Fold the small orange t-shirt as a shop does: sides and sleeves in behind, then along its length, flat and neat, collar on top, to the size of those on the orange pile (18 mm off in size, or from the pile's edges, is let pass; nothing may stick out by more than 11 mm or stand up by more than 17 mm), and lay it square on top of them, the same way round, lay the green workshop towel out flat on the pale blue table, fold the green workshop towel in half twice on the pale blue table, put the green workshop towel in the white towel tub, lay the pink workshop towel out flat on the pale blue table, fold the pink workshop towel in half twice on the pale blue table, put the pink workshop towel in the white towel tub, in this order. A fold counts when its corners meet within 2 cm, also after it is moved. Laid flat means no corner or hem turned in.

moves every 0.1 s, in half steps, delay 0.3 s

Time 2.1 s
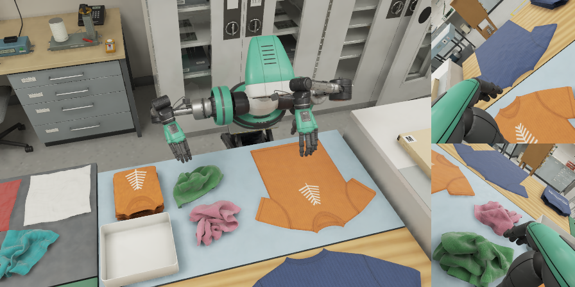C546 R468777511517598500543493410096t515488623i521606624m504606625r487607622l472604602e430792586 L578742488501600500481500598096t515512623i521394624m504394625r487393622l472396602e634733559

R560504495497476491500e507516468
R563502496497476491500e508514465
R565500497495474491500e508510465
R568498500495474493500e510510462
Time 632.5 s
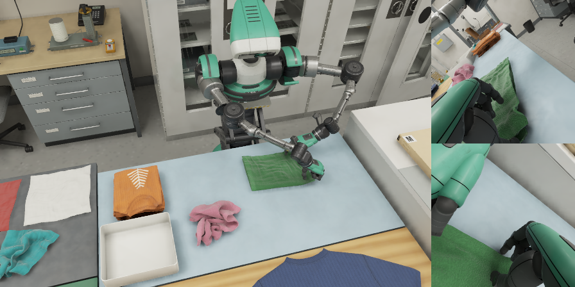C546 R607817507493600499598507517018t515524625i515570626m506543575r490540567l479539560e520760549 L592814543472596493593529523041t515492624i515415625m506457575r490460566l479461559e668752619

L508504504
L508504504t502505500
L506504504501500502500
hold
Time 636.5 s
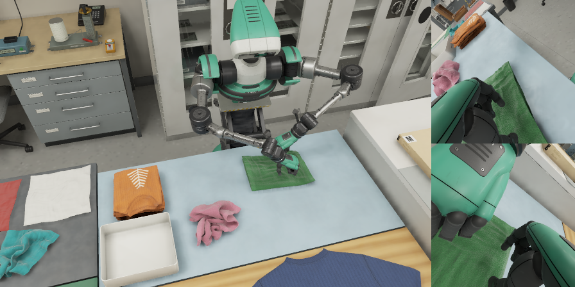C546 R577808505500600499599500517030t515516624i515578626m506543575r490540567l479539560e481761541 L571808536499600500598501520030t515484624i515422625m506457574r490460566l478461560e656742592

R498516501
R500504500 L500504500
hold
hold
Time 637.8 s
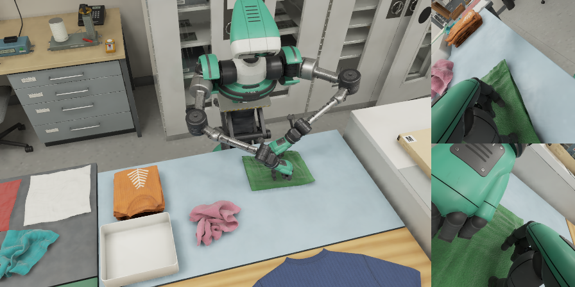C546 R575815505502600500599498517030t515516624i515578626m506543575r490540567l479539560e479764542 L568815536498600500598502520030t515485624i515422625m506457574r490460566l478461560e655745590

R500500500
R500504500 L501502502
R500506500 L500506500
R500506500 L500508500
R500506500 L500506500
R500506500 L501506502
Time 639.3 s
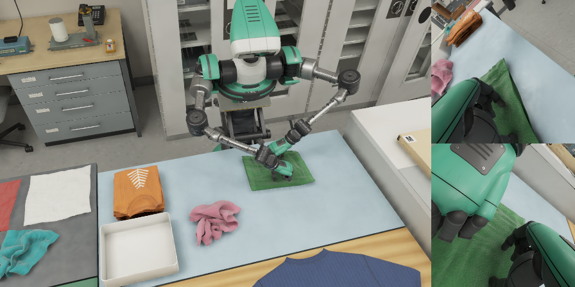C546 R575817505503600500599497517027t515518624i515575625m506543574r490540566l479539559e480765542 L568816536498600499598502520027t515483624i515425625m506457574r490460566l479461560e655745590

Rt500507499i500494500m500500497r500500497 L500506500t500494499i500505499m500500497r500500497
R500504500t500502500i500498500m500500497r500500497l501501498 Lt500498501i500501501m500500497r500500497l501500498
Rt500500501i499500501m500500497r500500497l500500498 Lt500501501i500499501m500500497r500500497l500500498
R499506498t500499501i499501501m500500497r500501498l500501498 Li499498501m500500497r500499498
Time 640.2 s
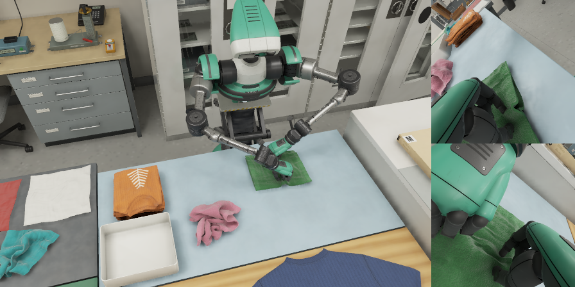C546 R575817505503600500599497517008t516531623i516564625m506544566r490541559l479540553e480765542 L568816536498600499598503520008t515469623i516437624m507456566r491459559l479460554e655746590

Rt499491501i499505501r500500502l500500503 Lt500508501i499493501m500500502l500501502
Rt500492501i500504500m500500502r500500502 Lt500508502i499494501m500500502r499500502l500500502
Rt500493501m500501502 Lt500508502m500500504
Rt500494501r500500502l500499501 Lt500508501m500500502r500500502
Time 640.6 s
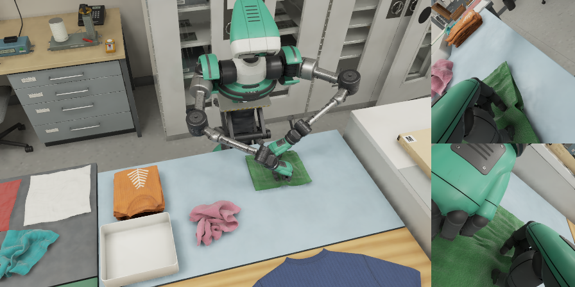C546 R575817505503600500599497517016t515525624i515571625m506542571r490541563l479540558e480765542 L568816536498600499598503520015t515474623i516430625m507456570r491459563l479462557e655746590

Rt500501500i500498500m500501502 Lt500499500i500502500m499500502l500499501
Rt501508499i501492499m500501499r500500499l500500499 L503506501t501492499i501509499m500500499r500500499l500499499
Rt501513498i501487498m500500497r500500497l501500497 Lt501486497i501514497m500500497r500500497l501500498
Rt501514497i501487497 Lt501485497i501514497l501500497
R500506500t501511498i501490498m500500497r500500497l501501497 L500506500t501489497i501510497m500500497r500500497
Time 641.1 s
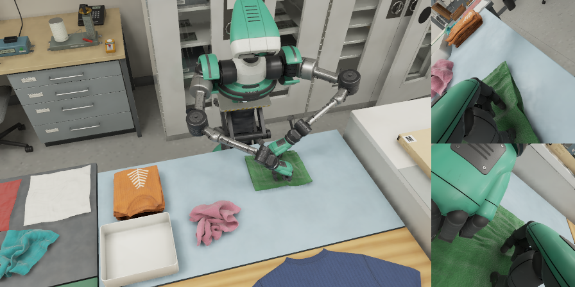C546 R575817505503600500599497517019t515523624i515572625m506543574r490540566l478539559e480765542 L568816535498600499598502520019t515477624i515428626m506456574r490460565l479461559e655746590

Rt501508498i501493498m500500497r500500497 Lt501494499i501506499m500500497r500500497l501500497
Rt500505499i500495499m500500497l500500498 L500506500t501498500i501502500m500500497
Rt500502500i500498500m500500497r499500497l500500498 Lt501500500i500501500m500500497r500500497l500500498
R500506500t500500501i500500501m500500497l500500498 Lt500500501i499500501m500500497r500499498l500499499
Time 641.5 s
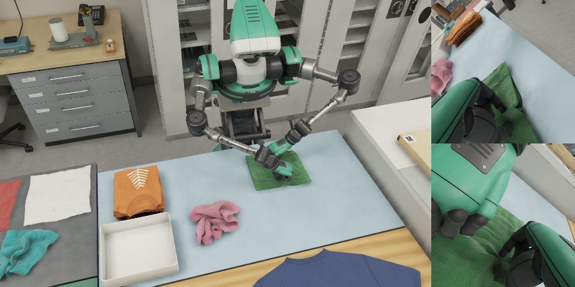C546 R575817505503600500599497517003t516534622i516561623m506543569r491540562l479540556e480765542 L568816536498600499598502520002t515465622i516439623m507456570r490460562l479461556e655746590

Rt500499501m500501498r500501498l500501498 Lt500501501i499499501m500500499
Ri500501501m500501500r500501500l500501500 Lt500502501r499499500l500499501
Rt500497501i500502501m500501503r500500503l500500502 Lt500504501i500497500m500500502r499500503l500500502
Rt500498501m500500509r500499508l500498507 Lm500500507l500501505
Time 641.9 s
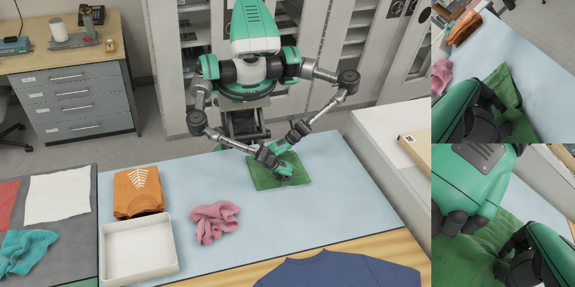C546 R575817505503600500599497517003t516534623i516561624m507543566r490540559l479540553e480765542 L568816536497600499598503520003t515465623i516439624m507456566r491459559l479460553e655746590

Rt500503500i500497499m500500506r500500505l501499505 Li499498501
Rt500508498i500492498m499500500r500501499l501500500 Lt500503501i499498501m499500506r500501505l500500504
Rt500506498i500494498m500500497r500500497 Lt501497499i501504499m499500501r500500503l500500501
Rt500504499i500496499m500500497r500500497 Lt501491498i501509497m500500497r500500499l501499498
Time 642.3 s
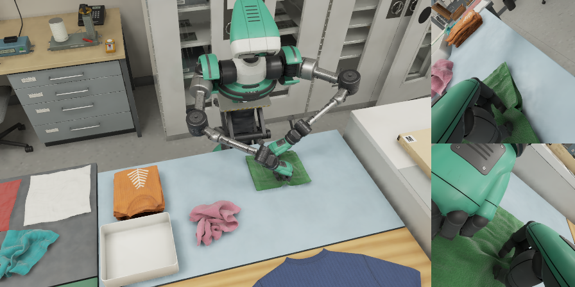C546 R575817505503600500599497517004t516534623i516562625m507544572r490540564l479539558e480765542 L568816536497600499598503520004t515466623i516437625m507457572r490459562l479461558e655746590

Rt500502500i500498500m500500497r500500497l500500498
Rt500506499i501494499m500500497 Lt501490497i501509497m500500497r500500497l501499497
Rt501511497i502489497m500500497r500501498l500501498 Lt502490497i502509497m500500497r500500497
R499506498t501512496i502488496m500500497r500501498l500501498 Li502510497m500500497l500500498
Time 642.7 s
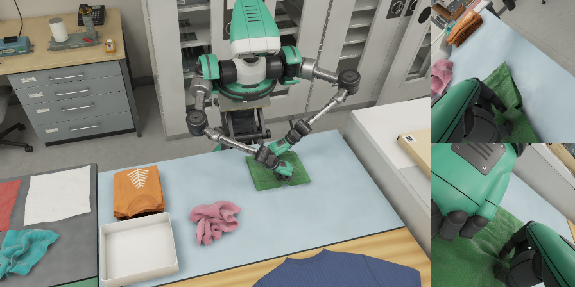C546 R575817505503600500599497517003t515535623i516561625m506544568r490541561l479540555e480765542 L568816536498600499598503520001t515464623i516440624m506456571r490460563l479460557e655746590

Rt501512496r500501498l500501498 Lm500500497r500499497l500500498
Rm500501498r499501498l500501498 Lm500500497l500500498
Rm500501498 Lm500500497r500499497l500499498
Rr500501499 Lm500500497l500499498
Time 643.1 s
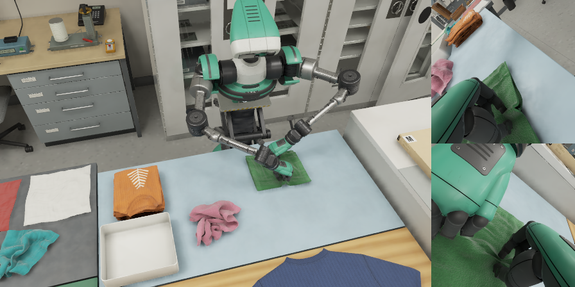C546 R575817505503600501599497517000t516536623i516559624m507544565r490542558l478541553e480765542 L568816535498600499598503520000t515464623i516440624m506456567r490459559l479460554e655746590

Rr500501499 Lm500499498r500499498l500499498
hold
Rl500500499 Lm500499499r500499499
hold
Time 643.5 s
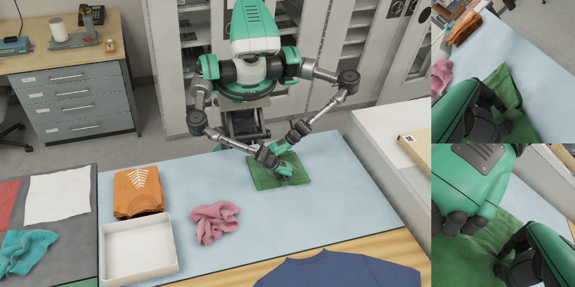C546 R575817505503600501599497517001t516536623i516559624m507545563r490543556l478542551e480765542 L568816535498600499598503520001t515464623i516440624m507455563r490458556l478458551e655746590

hold
Rt502517494i503483494 Lt502484494i502516494
Rt501519493i503482493 Lt502482493i502517493
Ri503482493 Li503517493
Rt501519492i503481492
hold
Li503517493
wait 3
R498504501 L501504502
R498500501 L501500502
R499494498t502519493 L501494502
R499488498 L501488502
R500482500 L499484503
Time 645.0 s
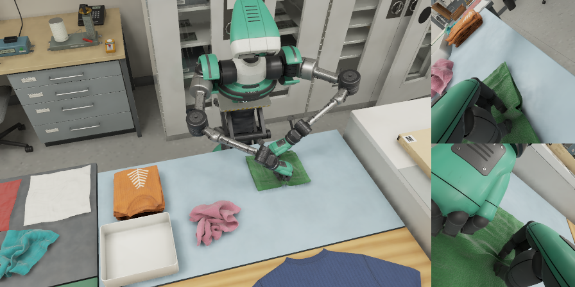C546 R575817505503600501599497517000t516538623i516558624m507545563r490543556l478542551e480765542 L568816535498600499598503520000t515463623i517441624m507455563r490457556l478458551e655746590

R500478500 L499482503
R500478500i504480492 L498480501
R501480502 L500480500t502483493
R501480502t501519492 L500480500
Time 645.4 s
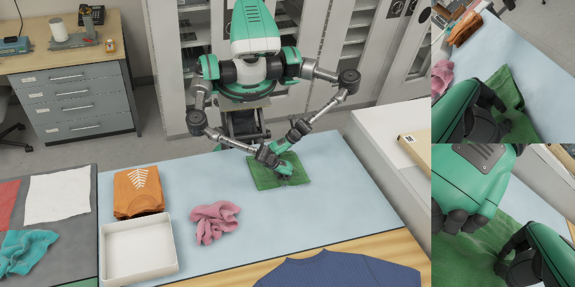C546 R575814505503600501599497517000t516538623i516558624m507545563r490543556l478542551e479764542 L568814536498600499598502520000t515462622i517441624m507455563r490457556l478458551e656745591

R500480500 L500480500
R500480500 L500480500
R498482501 L500482500502498499500
R499486503 L501486502
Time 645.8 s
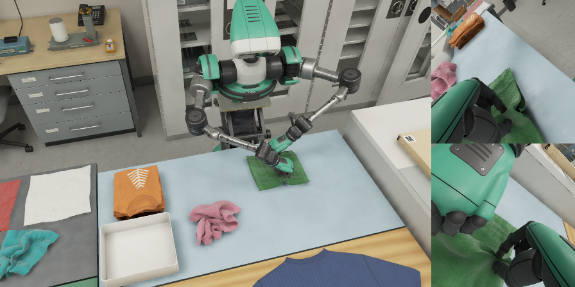C546 R575810505503600501599497517000t518538623i521558625m507545563r490543556l478542551e479762541 L568810536498600499598502520000t515462622i517441624m507455563r490457556l478458551e656744591

R500490500 L500490500
hold
R500498500 L500498500
hold
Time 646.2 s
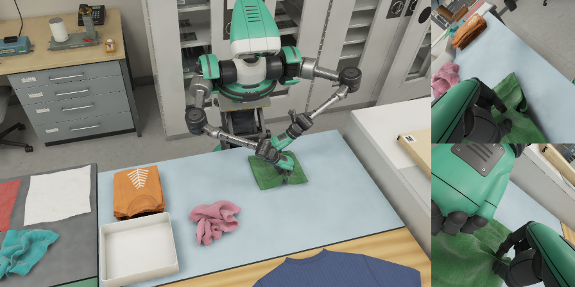C546 R575807505503600501599497516000t518539623i521558625m507545563r490543556l478542551e479761541 L568807536498600500598502521000t515462622i517441624m507455563r490457556l478458551e656743592

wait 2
R500494500 L500494500
R500488500 L500488500
R501480502 L500482500
R501476502 L501478502
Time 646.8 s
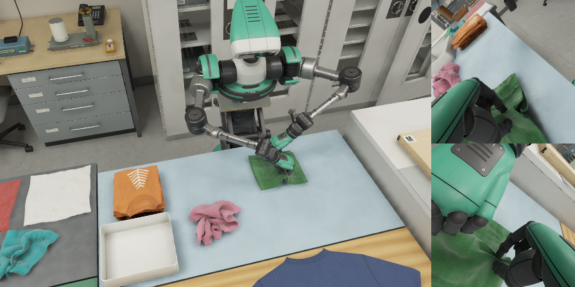C546 R575807505503600501599497516000t518539623i521558625m507545563r490543556l478542551e479761541 L568807536498600500598502521000t515462622i517441624m507455563r490457556l478458551e656743592

R500472500 L501472502e502484506
R502470499 L500468500
R503468501 L500468500498502501500
R501466502e503478497 L500468500
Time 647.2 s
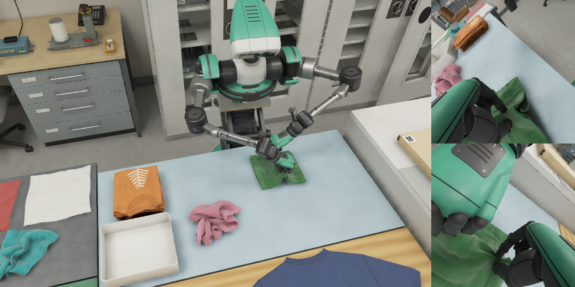C546 R575803505503600501599497516000t518539623i521558625m507545563r490543556l478542551e479759541 L568803536498600500598502521000t515462622i517441624m507455563r490457556l478458551e656741593

R501466502 L501468502
R500466500 L501466502
R500468500501498502500 L501468502
R502468499 L500468500
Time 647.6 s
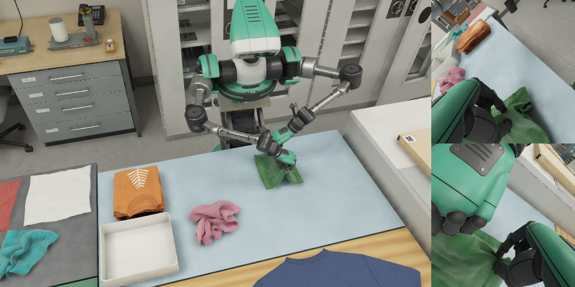C546 R575796505503600501599497516000t518539623i521558625m507545563r490543556l478542551e479756541 L569797536498600499598502520000t515462622i517441624m507455563r490457556l478458551e657739593

R503468501 L500466500
R501468502 L500466500
R500466500 L500466500
R500468500 L500468500e499486503
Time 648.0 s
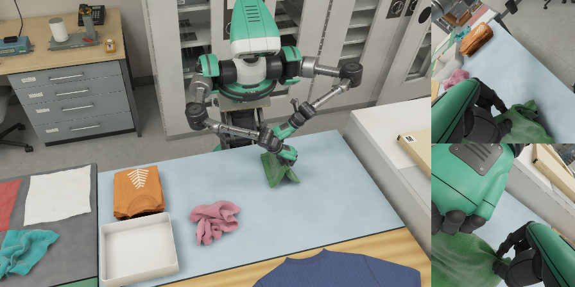C546 R575790505502600501598498517000t518539623i521558625m507545563r490543556l478542551e481753540 L569790536498600499598502521000t515462622i517441624m507455563r490457556l478458551e657737594

R500470500 L501470502e500484504
R501472502 L501474502
R501478502498500501500 L501480502
R501484502 L500484500
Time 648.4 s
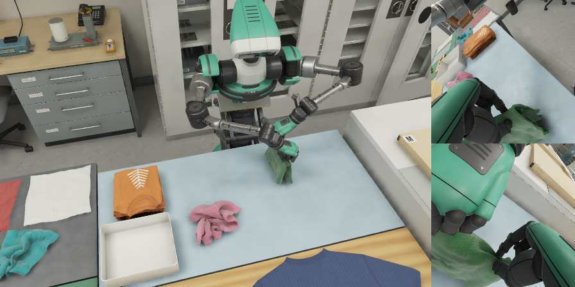C546 R575784505502600501599498517000t518539623i521558625m507545563r490543556l478542551e482750540 L569784536498600499598502520000t515462622i517441624m507455563r490457556l478458551e656734595

R501492502 L498490501
L498496501
R500498500
hold
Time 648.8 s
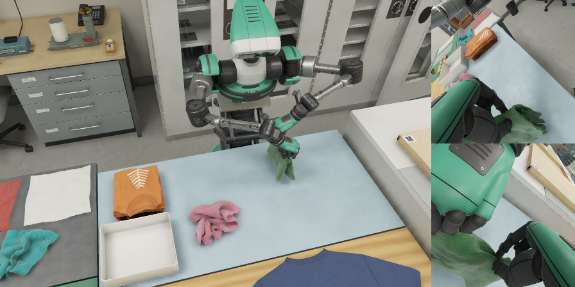C546 R576780505502600500599498517000t518539623i521558625m507545563r490543556l478542551e482749540 L569780536498600499598502521000t515462622i517441624m507455563r490457556l478458551e656733595

hold
hold
hold
hold
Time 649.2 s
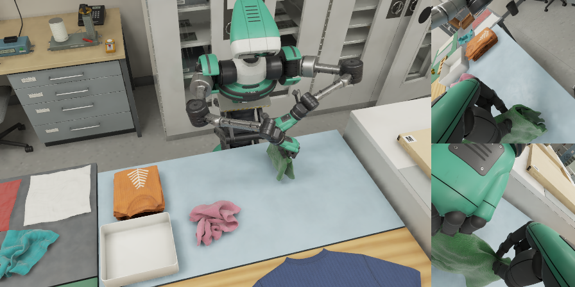C546 R576780505502600500599498517000t518539623i521558625m507545563r490543556l478542551e482749540 L569780536498600499598502520000t515462622i517441624m507455563r490457556l478458551e656733595

hold
hold
hold
hold
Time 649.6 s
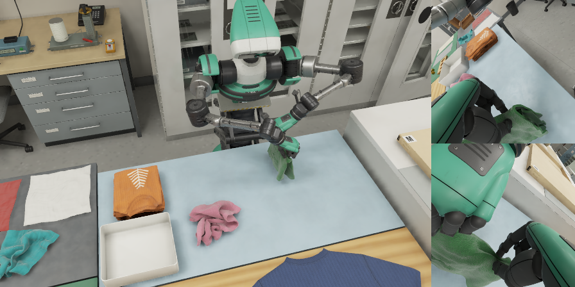C546 R576780505502600500599498517000t518539623i521558625m507545563r490543556l478542551e482749540 L569780536498600499598502520000t515462622i517441624m507455563r490457556l478458551e656733595

hold
hold
hold
hold
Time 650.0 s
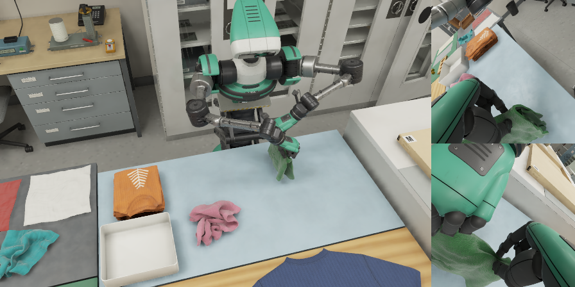C546 R576780505502600500599498517000t518539623i521558625m507545563r490543556l478542551e482749540 L569780536498600499598502521000t515462622i517441624m507455563r490457556l478458551e656733595

R499498496501504497500 L503498497500504500500
R495498491501508497500 L504498492499508498500
R491498486500512496500 L506498487500512496500
R489498481500514496500t500519492 L509498484500516494500
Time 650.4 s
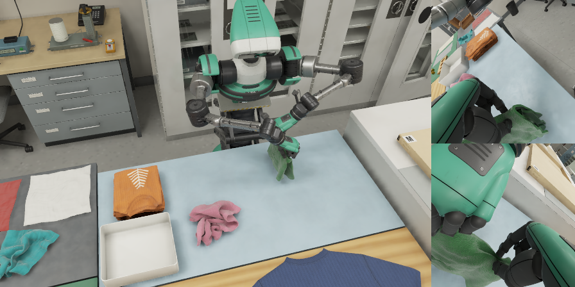C546 R576780505502600500599498517000t518539623i521558625m507545563r490543556l478542551e482749540 L569780536498600499598502520000t515462622i517441624m507455563r490457556l478458551e656734595

R485498478500518494500e477496502 L510496481501520491500
R487496477500520494500 L511496479501522491500
R485496478500522494500 L511498477501522491500
R487496475500522494500 L513498476501522491500
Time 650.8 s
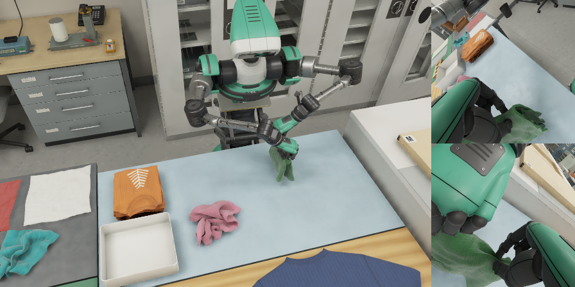C546 R574780501505600500600495508000t518539623i521558625m507545563r490543556l478542551e478749540 L570780533501600499599499511000t516462622i517441624m507455563r490457556l478458551e654734591

R487498475500522494500 L513498476500524489500
R487498477500522494500 L513498476500524489500e473490474
R485500478500522494500 L513500476498522490500
R486500480499522492500 L514500474497522491500
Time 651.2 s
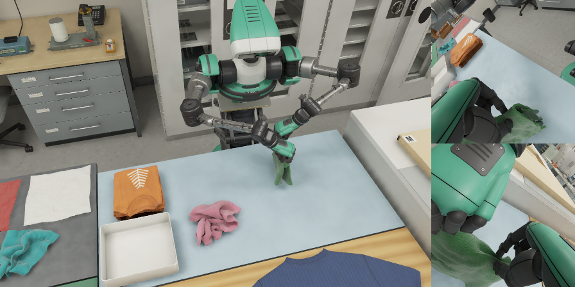C546 R572779497509600499599491493000t517539623i521558625m507545563r490543556l478542551e474749541 L573779528507600500600493496000t517462623i517441624m507455563r490457556l478458551e649734585

R488500479497522492500 L512498474497524492500
R489500481497522492500 L512500474497524492500
R489500481497524492500 L512500474497522492500
R489500481497524492500 L513502472497522491500
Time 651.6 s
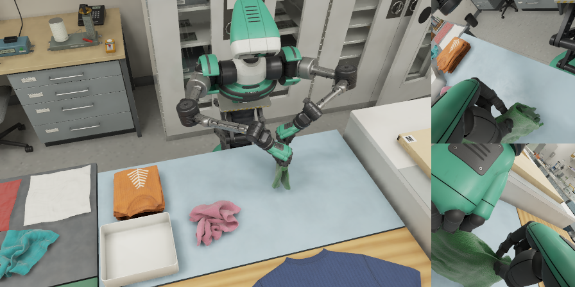C546 R569779492514599497597486478000t516539623i521558625m507545563r490543556l478542551e469750542 L576779523513599497597487480000t517463623i517442624m507455563r490457556l478458551e644733580

R489500481497524492500e482492504 L513500472497522491500
R489500481497522492500t502518493 L513500472497524492500t500482493
R489500481495522493500 L513500472497524492500
R489502483495522493500 L511502472497524492500
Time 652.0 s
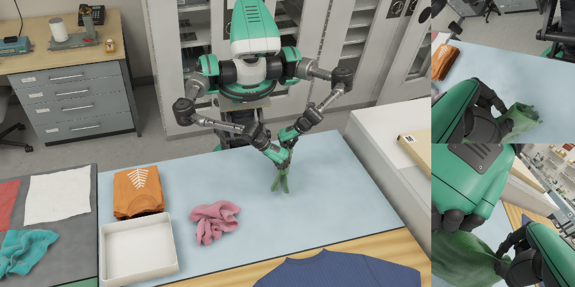C546 R567779488518598493591481463000t516540623i521558625m507545563r490543556l478542551e465750543 L579779517517598493592481465000t518463623i517442623m507455563r490457556l478458551e639733576

R490502484495524493500i498479491 L511502472495522491500e470496481
R490502484495524493500 L512502470495522491500e468494484
R490500484495524493500t504518493 L512500470495522491500e469496486
R489502483495524493500 L513502472495524493500e468498484
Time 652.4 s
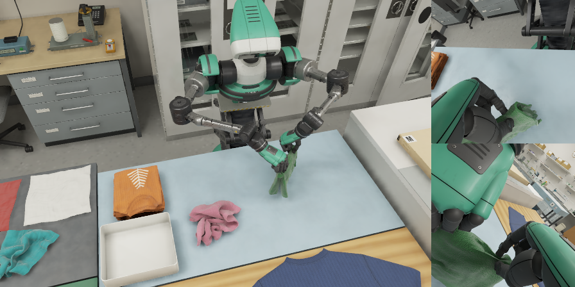C546 R565780484521597487583475450000t515540623i521559625m507545563r490543556l478542551e462749544 L581780511520597488584476451000t519462623i517442623m507455563r490457556l478458551e633733572

R489502483493524494500t506519492i504479491 L512502470495524493500
R489502483494522496500 L512502470495524493500
R490504484494522496500 L512504470493522494500
R492504484494524496500 L512502470493522494500
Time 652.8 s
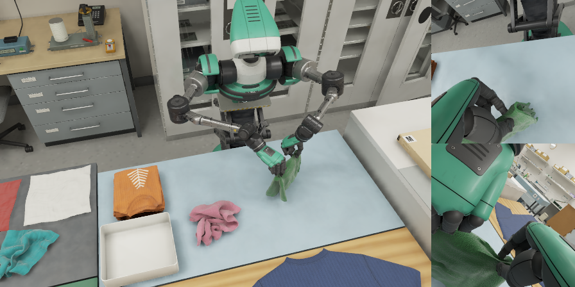C546 R564780481524595481572470438000t511540623i516558625m507545563r490543556l478542551e460748545 L584780505522596481574471440000t519462623i517442623m507455563r490457556l478458551e626733568

R493504486494524496500 L512502468493522492500
R493504486494524496500 L512502468493522492500
R493504486492524496500 L512504468492524495500
R493504486492524496500 L512504468492524495500
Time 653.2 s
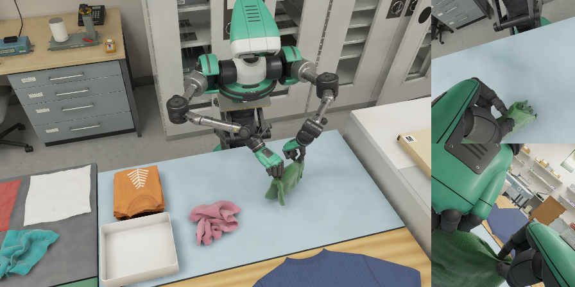C546 R562781477523594473561465429000t511540623i517558625m507545563r490543556l478542551e460750545 L586781498522594474563466430000t519462623i516442623m507455563r490457556l478458551e619733565

R493504488492522496500 L512504470493522494500
R494504489495520498500 L511504472493518494500i503517494
R495504491495516498500 L509504478494514496500
R495502493497512499500 L507502485497510497500
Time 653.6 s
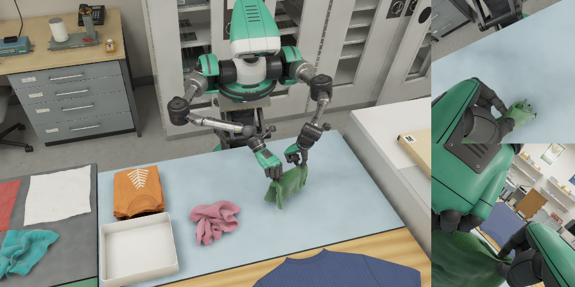C546 R561782474521591466548459422000t511540623i517558625m507545563r490543556l478542551e461752545 L587782491520592466549460423000t520462623i516442623m507455563r490457556l478458551e612735563

R496502495498508501500 Lt498481493i502517493
L506498498499502498500
Rt507519493
Lt498481492i503518493
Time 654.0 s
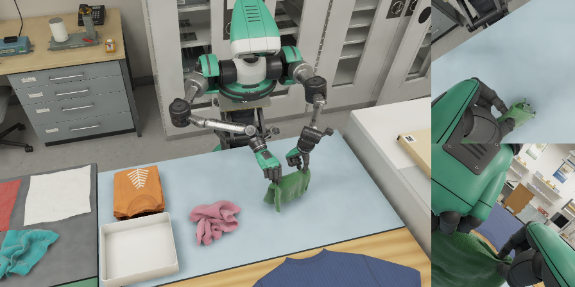C546 R561782473520590461539456419000t510540623i517558625m507545563r490543556l478542551e462754544 L588782487519590462541457419000t520463623i517442624m507455563r490457556l478458551e607736562

hold
R496500500500500500500i503479491
Lt498480492
hold
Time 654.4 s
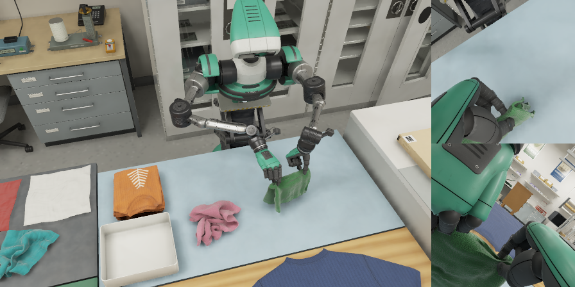C546 R561782473519590461539456419000t510540623i517558625m507545563r490543556l478542551e462754544 L588782487519590461540457419000t519462623i516442624m507455563r490457556l478458551e607736562

Rt506519492i502478490 Li503519492
hold
hold
hold
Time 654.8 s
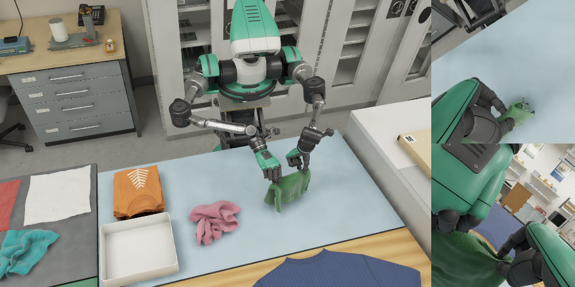C546 R560782472520590461539456419000t511541623i518558625m507545563r490543556l478542551e462754545 L588782487519590461540457419000t519462624i516442624m507455562r490457556l478458551e607736562

hold
hold
hold
hold
hold
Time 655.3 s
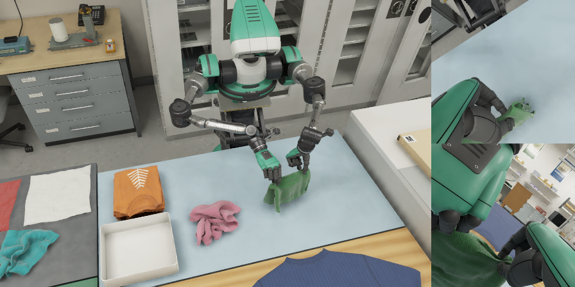C546 R561782473520590461539456419000t510541623i516558625m507545563r490543556l478542551e462754545 L588782486519590461540457419000t519462624i516442624m507455562r490457556l478458551e607736562

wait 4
R497504503 L501504504
R494508507e496496500 L500508504497498499500
R492514512 L497514510e525494504
R491518516 L494518513e525496506
R491520521 L492516518499498498500
R489522523499500503500 L489520521499498498500
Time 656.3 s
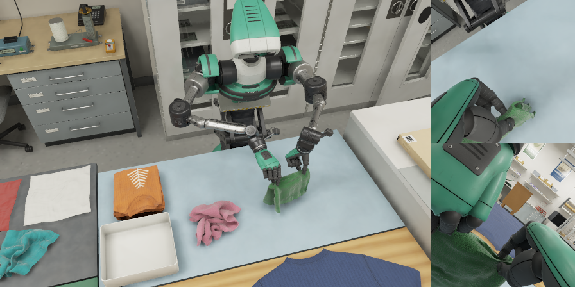C546 R560784474520590461539456419000t510541623i516558625m507545563r490543556l478542551e461754545 L588784487519590461540456420000t519462624i516442624m507455562r490457556l478458551e610736562

R488520526 L487518524497498499500
R488516526 L487516524
R487512528 L486512526
R485510529 L485512529
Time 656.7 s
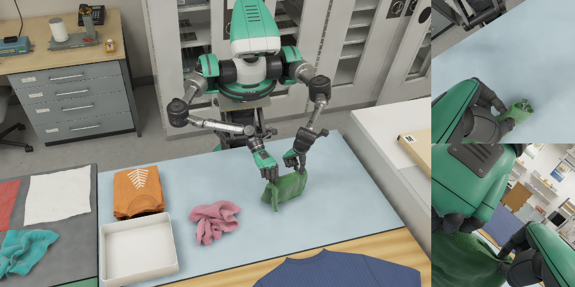C546 R558788478519590460539456419000t510541623i516558625m507545563r490543556l478542551e458755546 L585788491521589460541455420000t519462624i516442624m507455562r490457556l478458551e615735564

R483512530499500498500 L486512531
R485512529 L486512531499500498500
R487514528 L487512528
R486514526498500501500 L487514528
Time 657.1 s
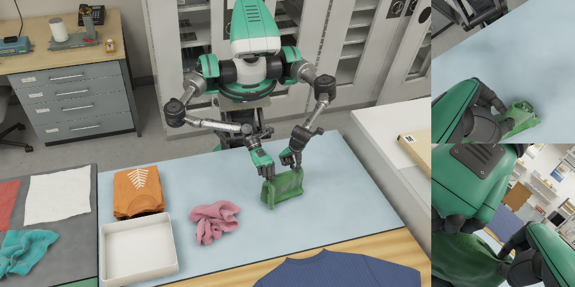C546 R555790484519589460539455419000t510541623i516558625m507545563r490543556l478542551e454757548 L583790496521589460541455421000t519462624i516442624m507455562r490457556l478458551e621736565

R486516526 L489516528e519496510
R486516526 L486516526
R486518526 L488516526
R488518526 L487518524500500500500
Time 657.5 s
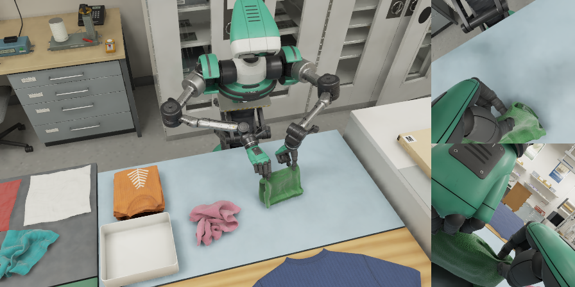C546 R553793489520589459539454420000t510541623i516558625m507545563r490543556l478542551e450759551 L580793502521589459540454421000t519462624i516442624m507455562r490457556l478458551e625736567

R489516523e488500509 L489518523
R491514521 L491516521
R491510516 L492512518498500501500
R494510513 L494510513
